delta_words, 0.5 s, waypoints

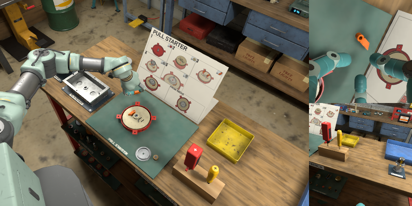R 141 638 -132, 42 12 90, 82 38 -43, 142, tips 0 -82 147, 71 41 147, -71 41 147. L -65 873 776, 22 92 32, -23 -27 93, 30, tips 0 23 147, 20 -12 146, -20 -11 147. Base. Camera 950, 2 78 62, 100 -3 0

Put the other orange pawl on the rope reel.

R right 0 L right 2 down 8 away 16 tipnear 2 ccw 8 tipright 3 close 1t500500500i500500500m501501500 B500500500
